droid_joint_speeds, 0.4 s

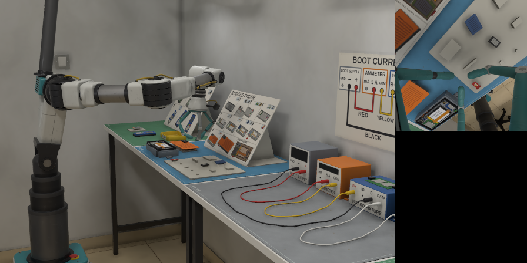R joints 102 51 -89 86 -85 97 20, 583 -245 69, -6 1 -100, -96 -27 6, 30, tips 0 -22 165, 19 11 166, -18 10 165. Torso joints 242. Base. Camera -233 -2102 518, 40 90 -19, 91 -41 0

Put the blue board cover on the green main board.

[-0.14, 0.09, -0.04, -0.44, -0.14, -0.24, 0.17, 0.76, 0.000, -0.012, 0.007, 0.014, 0.007, 0.007, -0.016, 0.010, 0.006, 0.001, 0.000, 0.000, 0.000]
